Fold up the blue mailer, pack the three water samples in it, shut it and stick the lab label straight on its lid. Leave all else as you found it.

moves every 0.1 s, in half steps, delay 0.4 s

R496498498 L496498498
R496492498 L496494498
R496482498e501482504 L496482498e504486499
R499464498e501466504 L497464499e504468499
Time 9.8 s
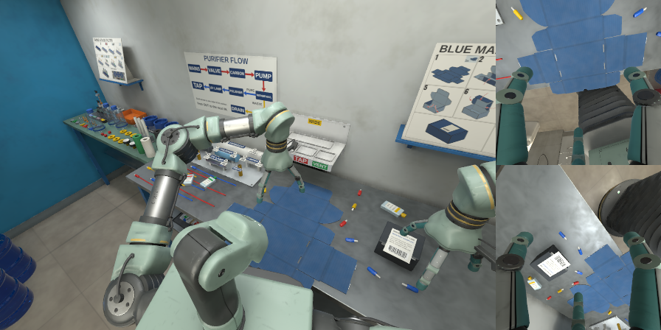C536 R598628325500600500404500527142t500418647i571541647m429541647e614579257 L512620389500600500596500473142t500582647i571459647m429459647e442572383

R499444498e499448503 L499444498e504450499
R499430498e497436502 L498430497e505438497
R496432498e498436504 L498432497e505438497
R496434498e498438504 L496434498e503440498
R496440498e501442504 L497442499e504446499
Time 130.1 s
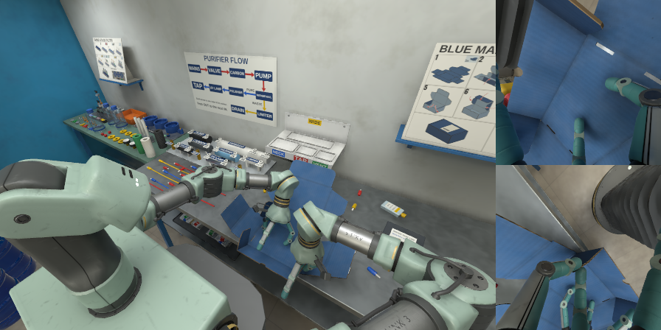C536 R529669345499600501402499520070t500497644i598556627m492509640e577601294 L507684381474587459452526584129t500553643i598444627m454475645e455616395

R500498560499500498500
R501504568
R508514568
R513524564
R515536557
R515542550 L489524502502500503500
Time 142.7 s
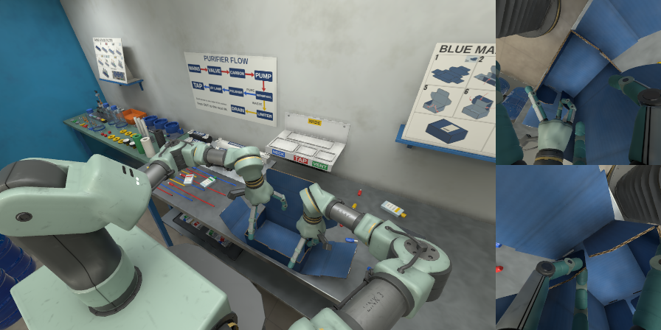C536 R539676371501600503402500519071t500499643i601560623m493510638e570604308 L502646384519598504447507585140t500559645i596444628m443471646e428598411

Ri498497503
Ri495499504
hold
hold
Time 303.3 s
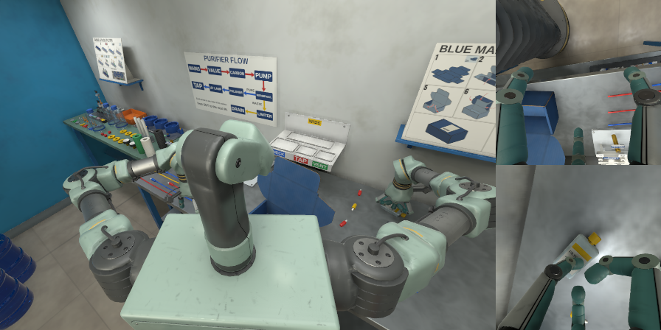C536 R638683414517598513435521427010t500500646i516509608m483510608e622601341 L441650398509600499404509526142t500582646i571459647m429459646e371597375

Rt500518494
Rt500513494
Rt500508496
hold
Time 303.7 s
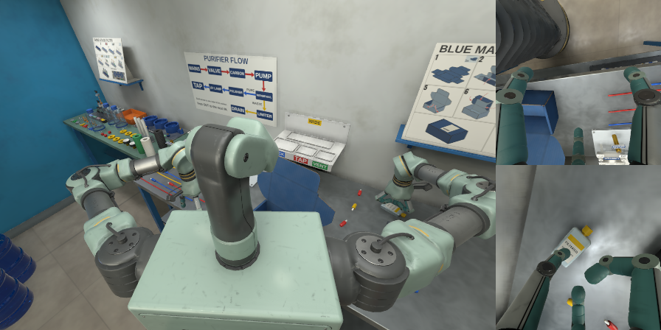C536 R635676411517598512435520427025t500478655i516509608m483510608e625596335 L442650399509600499404509526142t500582646i571459647m429459646e370597375

hold
hold
Rt500496502i501501504m500500504
Rt500476507i508505521m492505521
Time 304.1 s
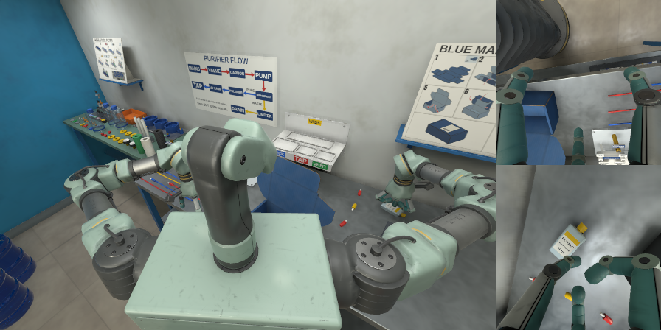C536 R634674409517598512435520427011t500498647i516509608m483510608e626595334 L442650398509600499404509526142t500582646i571459647m429459646e370597375

Rt500450508i529517537m471517537
Rt500431500i543525534m457525534
Rt500440494i546527519m454527519
Rt500463492i531518504
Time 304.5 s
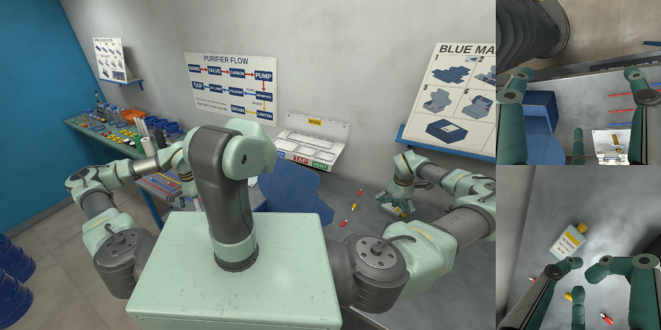C536 R634674409517598512435520427010t500499647i517509608m483510609e626595334 L442650398509600499404509526142t500582646i571459647m429459646e370597375

Rm485509499
Ri505503499
Rt500499499
R502506503t500508500i493496500m507496500
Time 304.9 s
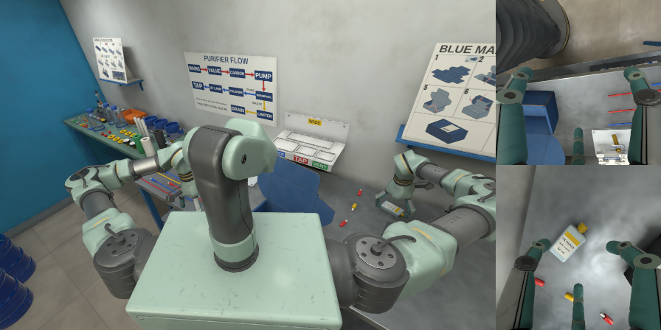C536 R634674409517598512435520427115t500433652i556532648m444532648e626595334 L442650398509600499404509526142t500582646i571459647m429459646e370597375

R511522512500498500500t500512500i489494500m510494500
R519536521t500512499
R524546527500496500500t500509499i492495499m508495499
R523546523t500506499i491495499m508495499
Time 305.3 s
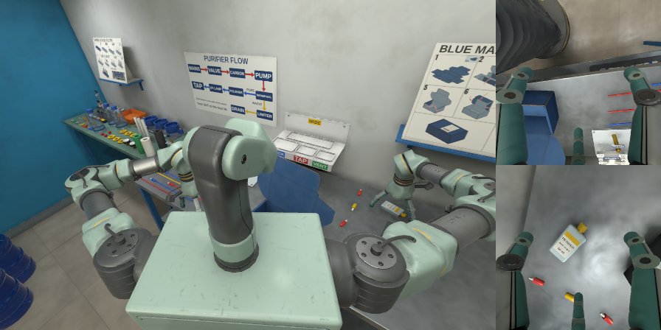C536 R634674409517598512435520427142t500418647i571541647m429541647e626595334 L442650398509600499404509526142t500582646i571459647m429459646e370597375

R516540516t500505500i491494500m509495500
R509532506t500505500i490494500m510494500
R502526503t500506500i489494500m510494500
R500520500t500507500i490495500m510494500
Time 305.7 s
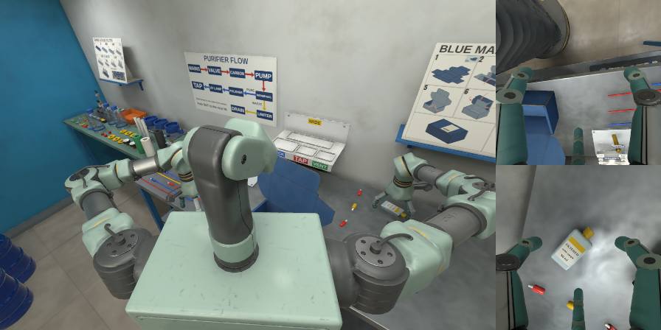C536 R637679413517598512436520426119t500433646i558534647m441534647e624598338 L442650398509600499404509526142t500582646i571459647m429459646e370597375

R500512500t500508500i496498500m504498500
Rt500508500i497498500m504497500
Rt500508500m504498500
Rt500498500i496497500m504497500
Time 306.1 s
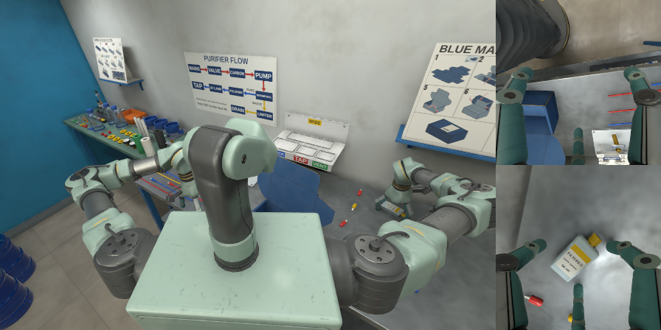C536 R639685414517598512436520425097t500439646i546527647m453527647e622601341 L442650398509600499404509526142t500582646i571459647m429459646e370597375

Rt500503500i491495499m511493500
Rt500508500i486492498m516491499
R501504497500506500500t500509500i487493498
R497502499499518503500t500512499i485491497m515492498
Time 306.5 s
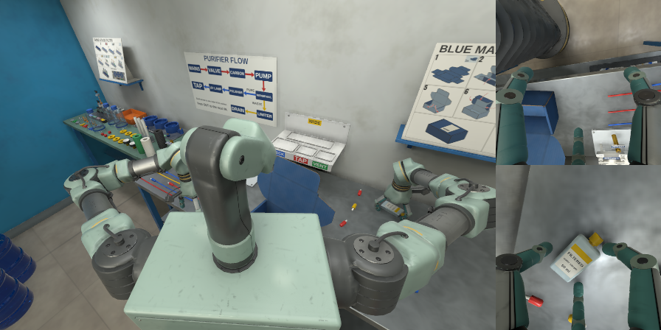C536 R638686415516598513436520426085t500449646i542525647m456526646e622602341 L441650398509600499404509526142t500582646i571459647m429459646e370597375

R495498503500530507500t500512498i486492497m513493497e488500521
R493496507500538510500t500512498i488493497m512493497
R493494507501534509500t500511498i490494498m510494498
Rt500511498i491493498m508494498
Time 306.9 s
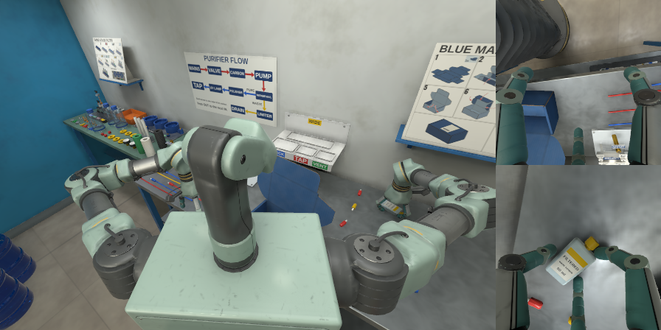C536 R639686415516598512435520426060t500455647i530517645m469517645e622603342 L442650398509600499404509526142t500582646i571459647m429459646e370597375

Rt500512498m508493498
Ri492492497
hold
hold
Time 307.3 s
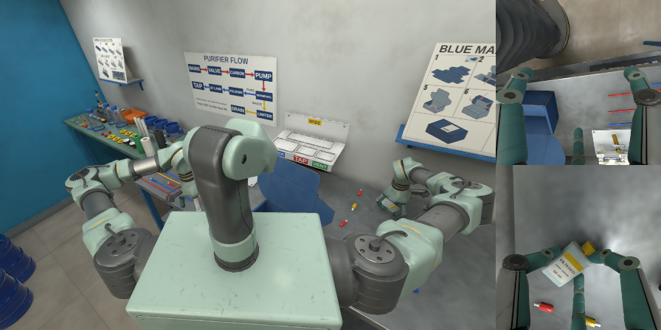C536 R638687416513599510422516439045t500461646i522514644m477514644e620603344 L442650398509600499404509526142t500582646i571459647m429459646e370597375

R482456481502500496500
R465414463506500491500 L496498498
R444378444506502491500i492492496m507492496
R429366432505504494500 L494496495
R407372443502518496500
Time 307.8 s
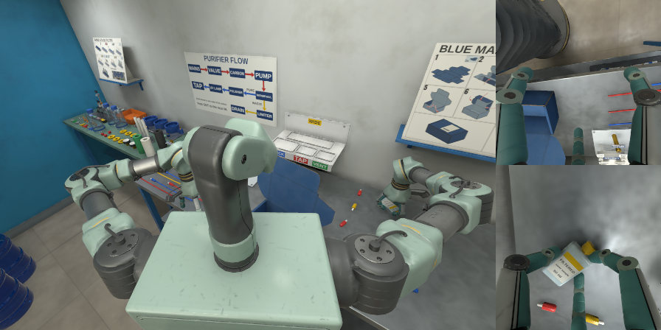C536 R638686416513599510421516441045t500461646i521514645m478514645e620603345 L442650398509600499404509526142t500582646i571459647m429459646e370597375

R387386459499536496500 L495498496
R365412491500560493500i493491496
R352436517500580490500 L494500499
R339454538503594486500e429474636
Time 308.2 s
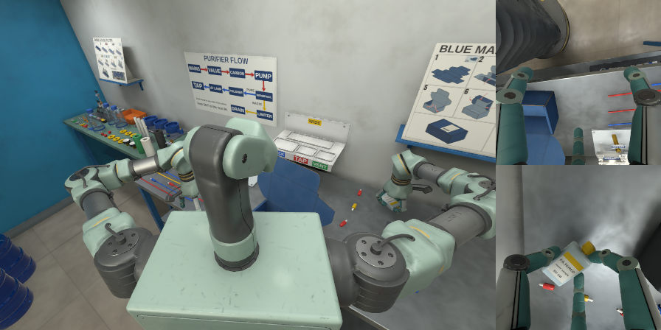C536 R631672410516598512421520442045t500461646i521514645m478514645e626595334 L441650398509600499404509526142t500582646i571459647m429459646e370597375

R339466545503596483500m506491497e411476649 L495498496
R377476534504574485500
R426484519503546491500
hold
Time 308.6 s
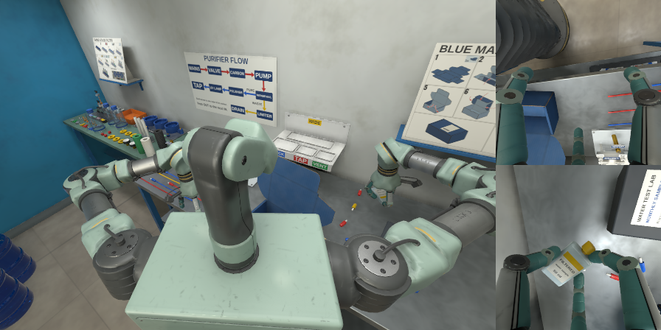C536 R613657406522597508410523464045t500461647i521513645m478514645e625589336 L441650398509600499404509526142t500582646i571459647m429459646e370597374

hold
hold
hold
hold
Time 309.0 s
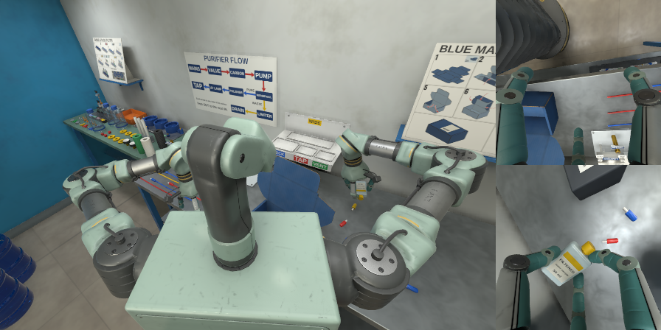C536 R593653412531595498405531505045t500460647i521513645m477514645e614586355 L440650398509600499404509526142t500582646i571459647m429459646e369597374

Ri494491496
L497498499
R502498499
hold
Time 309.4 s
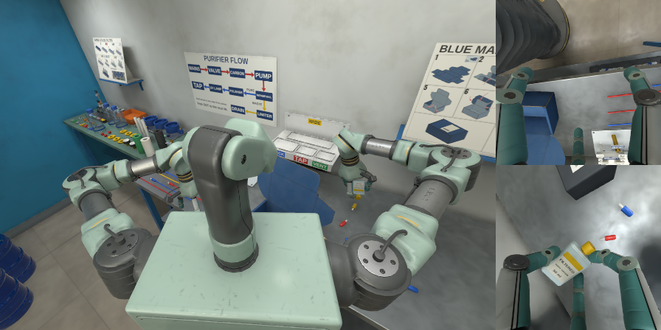C536 R592653412531595497405531508045t500460647i521513645m477513645e613585356 L441649397509600499404509526142t500582646i571459647m429459646e369597374

L499498498
Rt500511497i495491497m505491497
hold
hold
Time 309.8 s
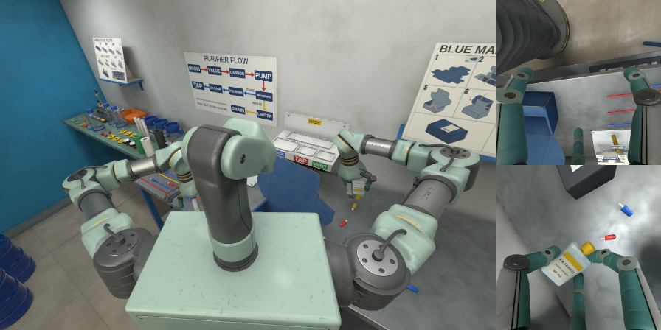C536 R592653412531595497405531508045t500460647i521513645m477513645e613585356 L440650398509600499404509526142t500582646i571459647m429459646e369597374

B500501498
B498506490
B496514477
B494522464
B492528453
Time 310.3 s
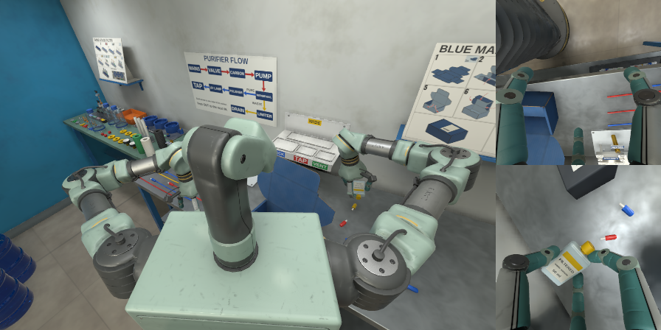C536 R592653412531595497405531508045t500459647i521512645m477513645e613586356 L440650398509600499404509526142t500582646i571459647m429459646e369597374

B491534444
B490540435
B489544428
B488546424
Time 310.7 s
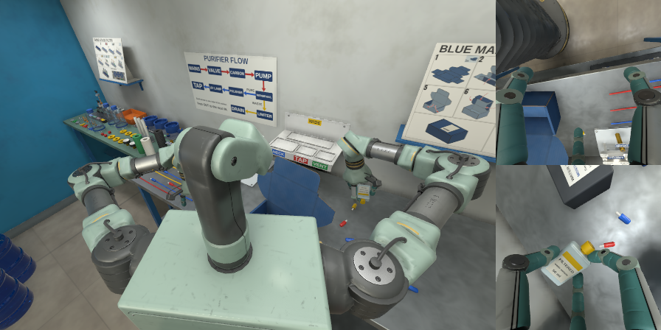C536 R595654405530595495406531514045t500459647i521512645m477512645e611585347 L442650400508600499406508532142t500582646i571459647m429459646e369597380

B489547422
Rt500513497i496491497m504492497 B489547422
B489546424
B489544428
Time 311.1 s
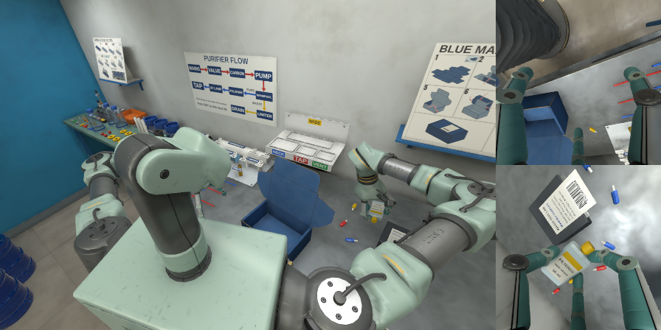C536 R596653380529595490410531531045t500459647i521512645m477512645e602585321 L445650404508600497413509549142t500582646i571459647m429459646e370597398

B490540434
B491534442
B493528453
B494522464
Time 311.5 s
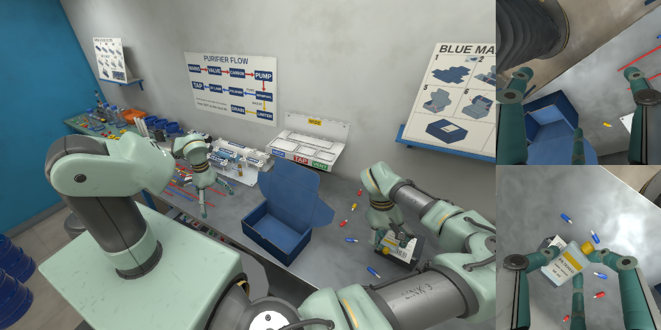C536 R593653355526595484418531548045t500459647i522512645m477512645e585586292 L450650407507600495425509565142t500582646i571459647m429459646e377597419

B496514476
B498507488
hold
hold
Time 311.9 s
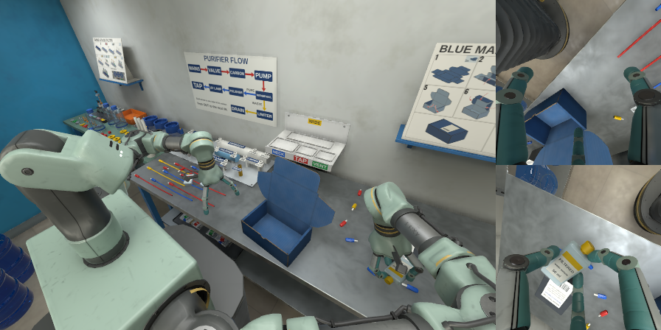C536 R585653330523595479430531564045t500459647i522511645m477512645e568586273 L455650411507600494439509579142t500582646i571459647m429459646e385597434

hold
hold
hold
hold
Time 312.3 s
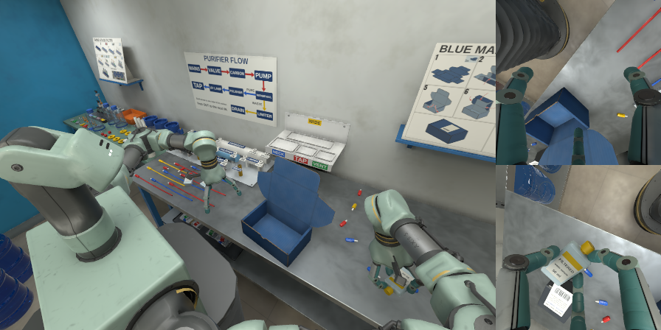C536 R582653325522595478433531567045t500459647i522511645m477512645e563586268 L457650411506600494443509582142t500582646i571459647m429459646e388597438

hold
hold
R464498532
R426500566
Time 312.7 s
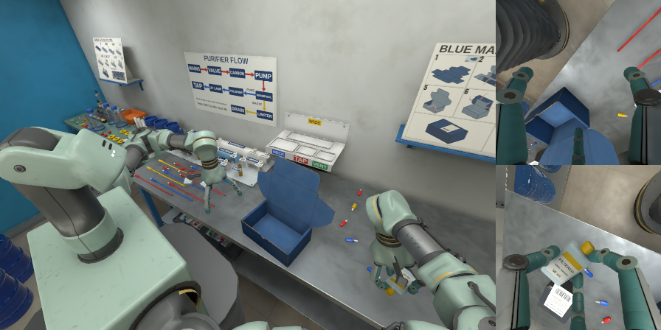C536 R583653325522595478432531567045t500459647i522511645m477512645e563586268 L457650411506600494443509582142t500582646i571459647m429459646e387597438

R394500597
R382500608
R377502611
R377502611
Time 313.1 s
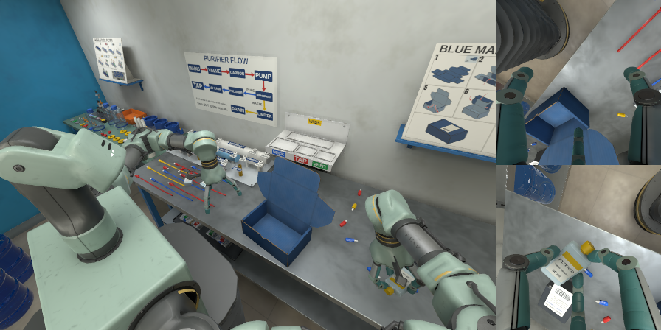C536 R582653325522595478433531567045t500459647i522511645m477512645e563586269 L457650411506600494443509582142t500582646i571459647m429459646e387597438

R377502611
R378502608
R378502608
R378502608
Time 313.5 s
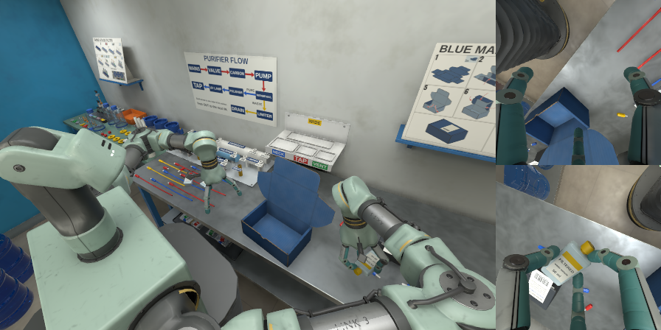C536 R566654341522595478433531567045t500459647i522511645m477512645e562586285 L457650411506600494443509582142t500582646i571459647m429459646e387597438

R379502610
R379504610
R385520604
R395544592502498499500
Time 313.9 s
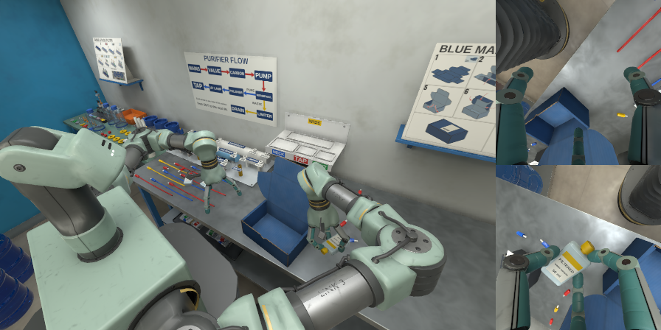C536 R547655358522595478433531567045t500459647i522511645m477512645e556588305 L457650411506600494443509582142t500582646i571459647m429459646e387597438

R430582560
R464612529
R491608504
R501588494
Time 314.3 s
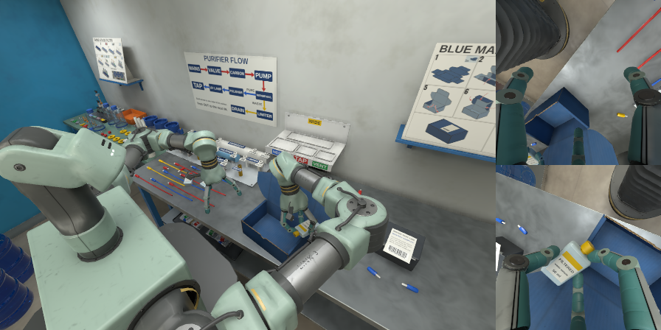C536 R529656376522595478433531567045t500459647i522511645m477512645e545590325 L457650411506600494443509582142t500582646i571459647m429459646e387597438

R503564493
R501552494
R499548496
R499544496
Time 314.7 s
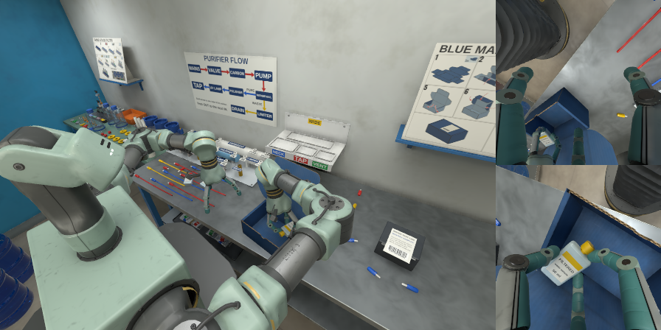C536 R520670384523595478432532566045t500459647i522511645m477512645e537601334 L457650411506600494443509582142t500582646i571459647m429459646e388597438

R502532496
hold
hold
hold
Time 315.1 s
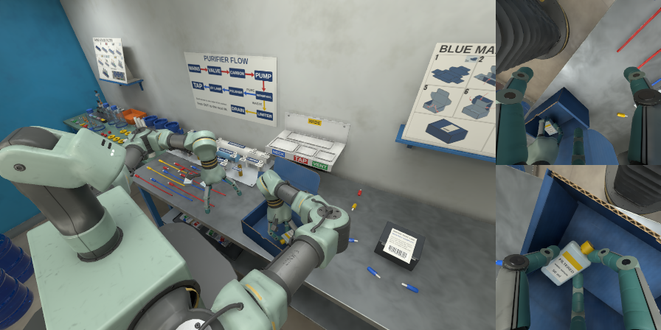C536 R520680383523595478432531566045t500459647i522511645m477512645e536608334 L457650411506600494443509582142t500582646i571459647m429459646e387597438

hold
hold
hold
R499496496
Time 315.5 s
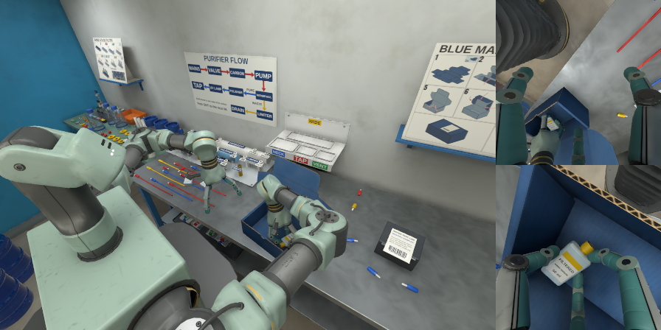C536 R521685383523595478432531566045t500459647i522511645m477512645e535611333 L457650411506600494443509582142t500582646i571459647m429459646e387597438

R501496494
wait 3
Rt500509498i497494498m503494498
Rt500503499i499498499m501498499
Rt500499500i501500500m499500500
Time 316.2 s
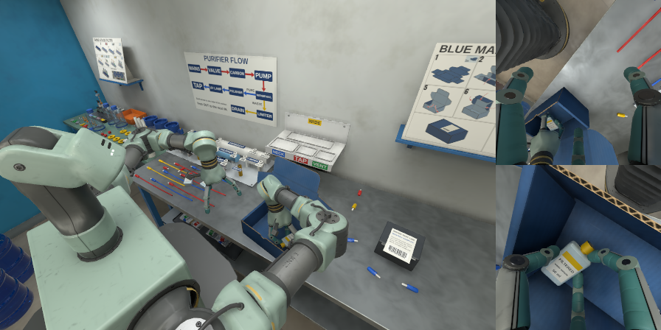C536 R521685383523595478432531567045t500459647i522511645m477512645e535611333 L457650411506600494443509582142t500582646i571459647m429459646e387597438

Rt500498500i502501500m498501500
Rt500497500i503502500m497502500
Rt500496500i504502500m496502500
Rt500494500i514508501m487508501
Rt500497500i514508501
Rt500501500i511507501m490506501
Ri506504501m495503501
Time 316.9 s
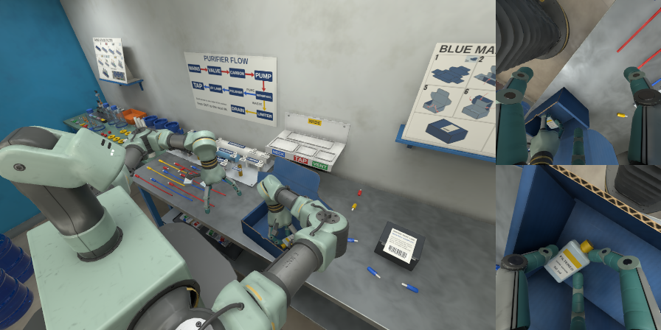C536 R521685383523595478432531566050t500457647i523513645m475514645e535611333 L457650411506600494443509582142t500582646i571459647m429459646e387597438

hold
Rm499501500
Rm499501500
hold
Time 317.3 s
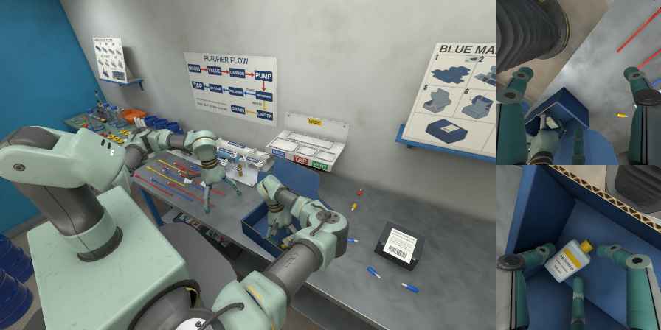C536 R521685383523595478432531566071t500453647i536520646m464520646e535610333 L457650411506600494443509582142t500582646i571459647m429459646e387597438

hold
R497464499
R494428502501500502500
R492392506502500503500
R489376502507500507500
R488370494517500517500
R489374481529500531500
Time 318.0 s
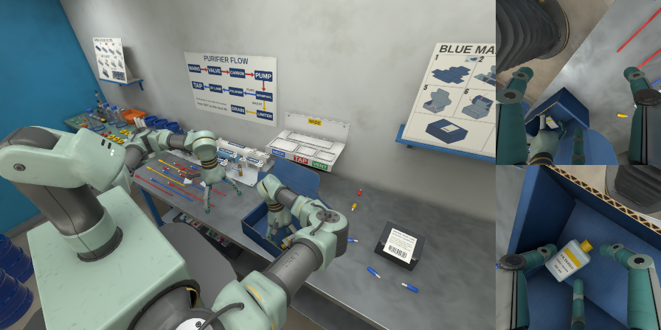C536 R521683383523595478432531566074t500454647i539522647m461522647e535610333 L457650411506600494443509582142t500582646i571459647m429459646e387597438

R490396461546500549500
R494422446557500558500
R499452452547500548500
R502472467
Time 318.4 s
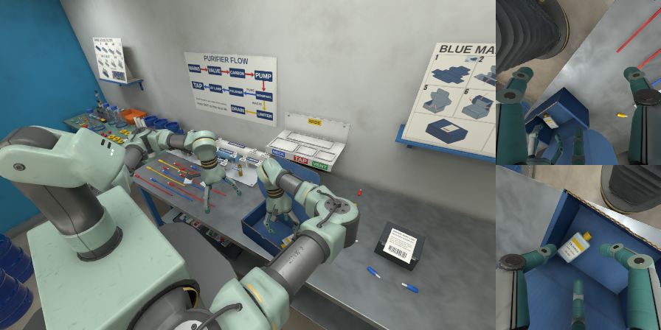C536 R519664384518597483431524568074t500454647i539522647m461522647e539599332 L457650411506600494443509582142t500582646i571459647m429459646e387597438

hold
R498494497503500505500
hold
hold
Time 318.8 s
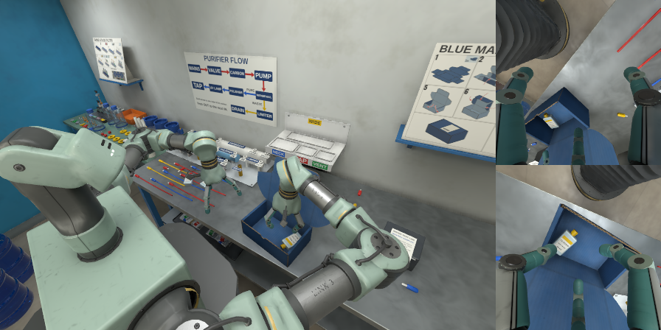C536 R517653378491599509429487569074t500454647i539522647m461522647e552603312 L457650411506600494443509582142t500582646i571459647m429459646e387597438

R515500475500498500500 L481498542501496502500t500495500i496502500m504502500
R530502452499494498500 L464498588502492503500t500487500i489506500m511506500
R544504433499492496500 L446498630503488505500m511506500
R548506428498490494500 L439498644505488504500t500490500i491506500m510506500
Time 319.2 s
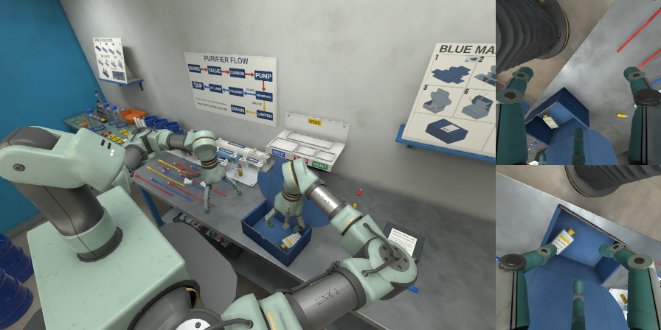C536 R517652378488599512429483569074t500454647i539522647m461522647e554605308 L457650411506600494443509582142t500582646i571459647m429459646e387597438

R548506425497490495500 L436500651505486504500t500494500i491506500m510506500
R550506424497490495500 L437500652505486504500t500495500i490506500m510506500
R552506423497490495500 L437500652506486505500t500495500i490505500m510506500
R552506423497488495500 L436500651506488505500t500494500i491505500m509505500
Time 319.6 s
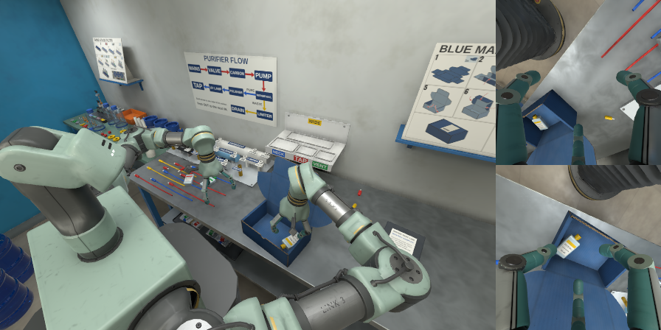C536 R521653371489599511427484567074t500454647i539522647m461522647e556605302 L452650424505600494440507579124t500570647i560465647m439465647e381596437

R550506424497488495500 L436504651506488505500t500493500i496502500m504502500
R550506424497488495500 L437514645506488505500t500492500i496502500m503502500
R550506424497490495500 L450550617505490504500t500497500i499500500
R548506428497490495500 L463582584504492502500i493504500m507504500
